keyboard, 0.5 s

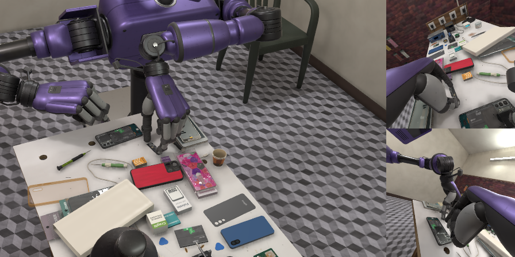R -232 1033 1273, 60 79 13, 80 -59 -10, 0, tips 37 77 141, 30 84 218, 11 76 130, -18 70 116, -39 68 105. L -49 1099 1235, -16 98 -12, -62 -1 78, 28, tips 26 -44 218, 27 -120 219, 11 -76 129, -17 -70 116, -37 -69 103. Camera 1126, 5 64 77, 100 -8 0

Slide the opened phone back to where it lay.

L> d1 r13 x1 little -1 0 1
